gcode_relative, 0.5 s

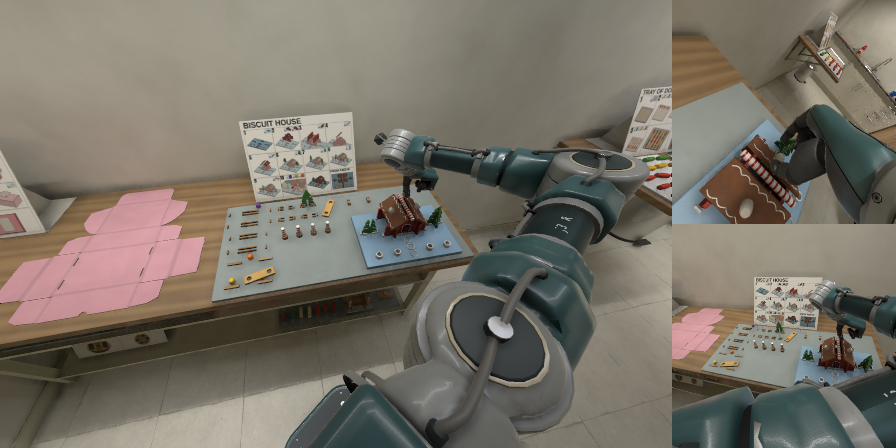R 344 -617 157, -2 -7 -100, -27 -96 7, 17, tips 15 24 125, 15 69 126, 6 44 74, -10 40 66, -21 39 60. Base. Head -43 49. Camera 109 -60 629, 48 -45 -75, -68 -73 0

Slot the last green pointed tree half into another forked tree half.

G91 G1 X84.8 Y56.6 Z-3.8 A1.0 B-0.2 C20.0 S17.5
